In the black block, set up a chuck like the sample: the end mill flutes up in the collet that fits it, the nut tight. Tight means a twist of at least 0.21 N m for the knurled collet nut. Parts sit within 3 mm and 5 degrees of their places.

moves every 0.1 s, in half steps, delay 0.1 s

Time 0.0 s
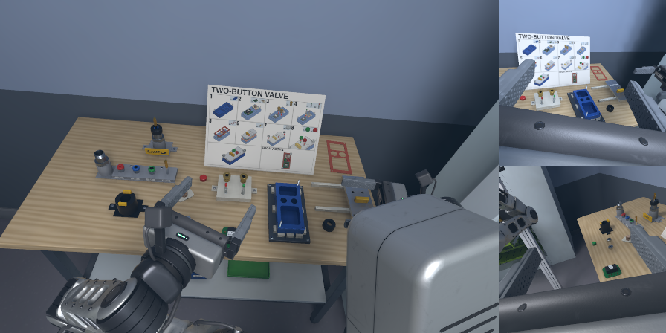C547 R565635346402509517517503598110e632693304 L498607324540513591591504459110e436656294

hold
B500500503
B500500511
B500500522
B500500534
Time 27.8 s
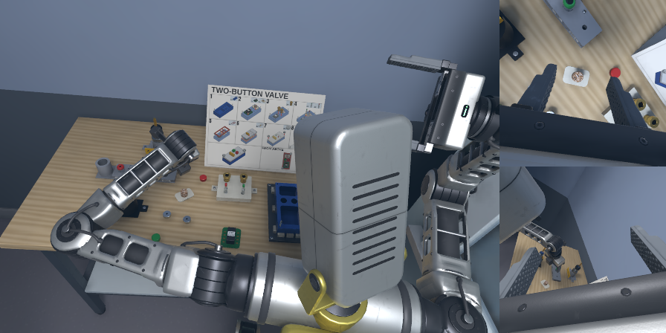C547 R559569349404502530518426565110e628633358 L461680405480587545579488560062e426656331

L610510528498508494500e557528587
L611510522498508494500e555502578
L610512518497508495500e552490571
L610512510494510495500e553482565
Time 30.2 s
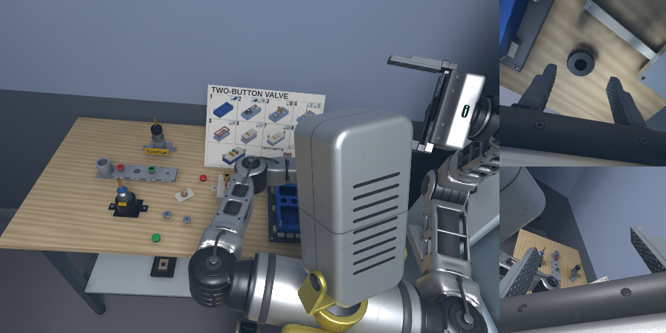C547 R559569349404502530518426565110e628633358 L587704383499600500594500534062e515655378

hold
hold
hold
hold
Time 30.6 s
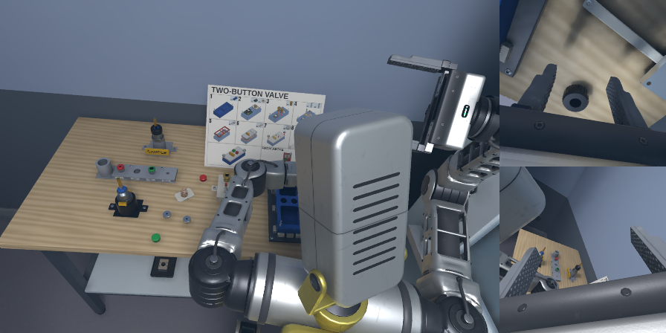C547 R559569349404502530518426565110e628633358 L587708383500600500594500534062e515657378

L502500499
L507500485
L513500466
L519500447
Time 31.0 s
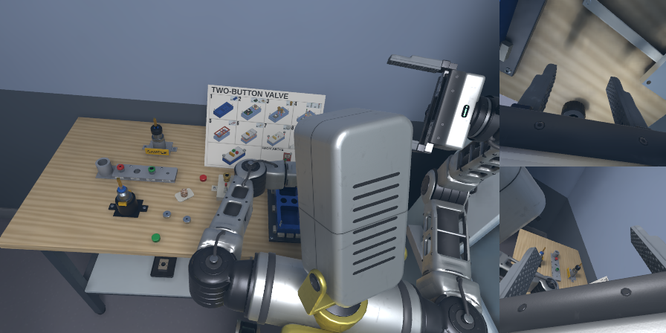C547 R559569349404502530518426565110e628633358 L587708382500600500594500534062e515657378

L524500437
L521500446
L515500462
L506500481
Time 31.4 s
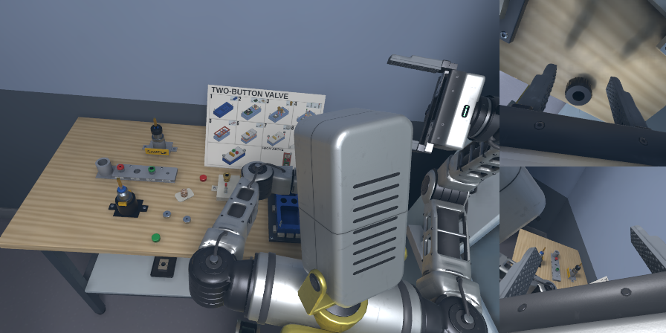C547 R559569349404502530518426565110e628633358 L592708370500600500594500534062e520657377

L503500493
hold
hold
L506510488
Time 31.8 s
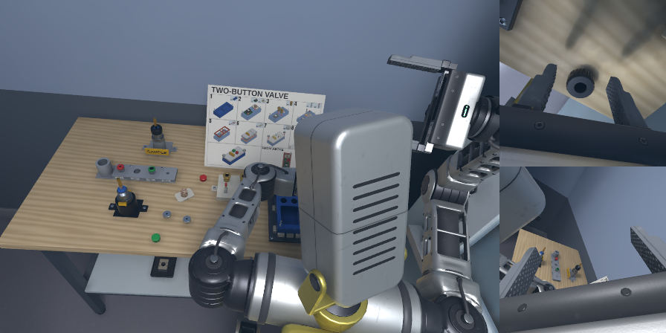C547 R559569349404502530518426565110e628633358 L593708368500600500594500534062e521657376

L512520475
L514530471
L512536475
L507534485
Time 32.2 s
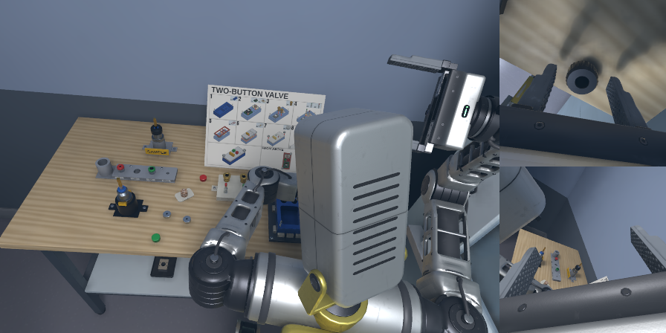C547 R559569349404502530518426565110e628633358 L595713363500600500594500534062e524659375

L503528493
L502514499
hold
L500500500
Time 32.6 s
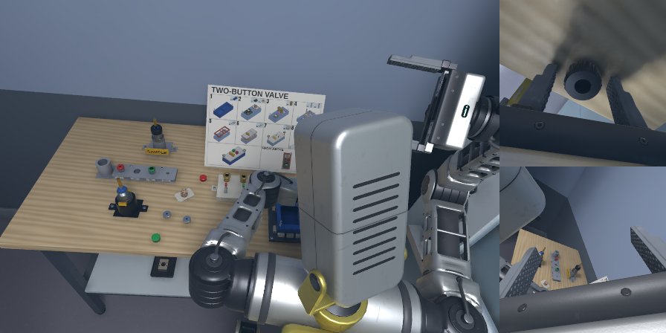C547 R559569349404502530518426565110e628633358 L596717362500600500594500534062e525662374

hold
L500500500498500501460
L500500500498500501460
L500500500500500500460
L500500500502500499490
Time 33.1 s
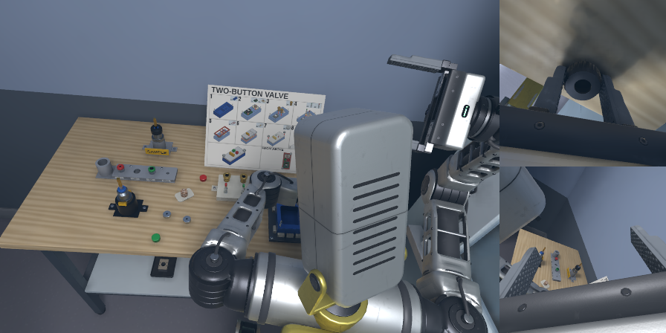C547 R559569349404502530518426565110e628633358 L596717362500600500594501534041e525662374

L500500500500500500490
L500500500500500500490
hold
hold
hold
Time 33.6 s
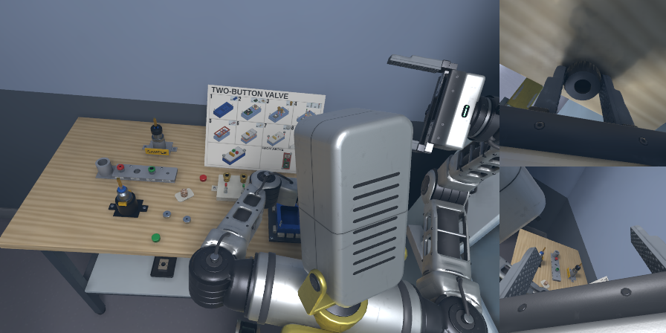C547 R559569349404502530518426565110e628633358 L596717362500600500594500534041e525662374

hold
L495480503
L489456508500498500500
L472432520500486500500
L456420531500472500500
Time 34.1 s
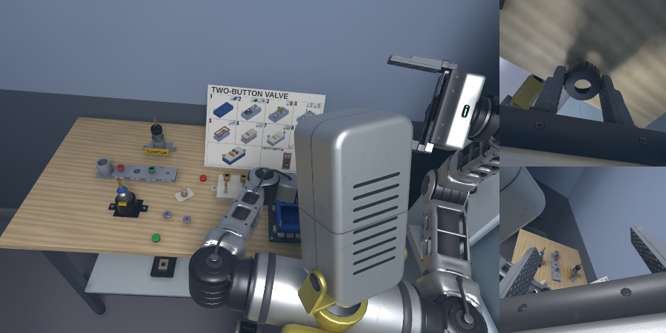C547 R559569349404502530518426565110e628633358 L594711363500600500593500536041e524660375

L442418539500466500500
L434424542498466501500e436458521
L421440544498466501500e425454519
L411456544500464503500e413464515
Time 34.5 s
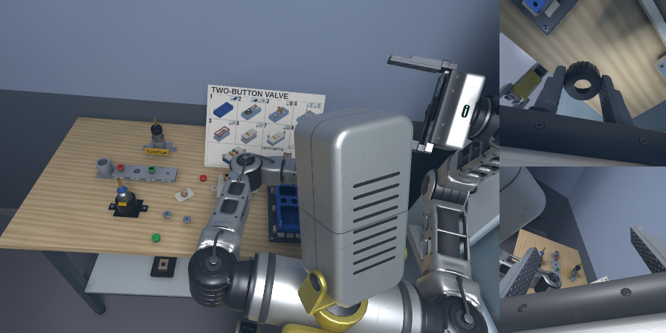C547 R559569349404502529518426565110e628633358 L581695371501600500582500557041e512652379

L404474544500464503500
L399484544500466500500
Re500500500 L399488544500466500500e398484494
L399490544498464501500e396472485
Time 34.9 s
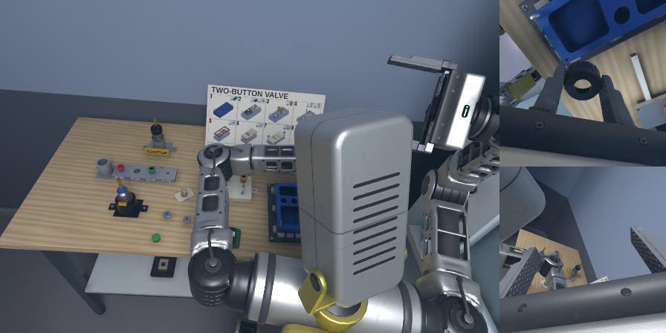C547 R559569349404502530518426565110e628633358 L560689380500600500565500576041e492647381

L401488543498464501500
L398488543500466500500
L397488538501466502500
L395488535501466502500
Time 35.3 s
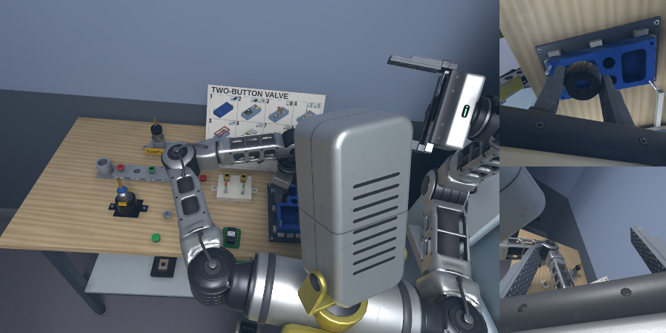C547 R559569349404502529518426565110e628633358 L539687389501600500543500590041e471644377

L395488528500466500500
L392488525500466500500
L392488520498466501500
L391488516500466503500
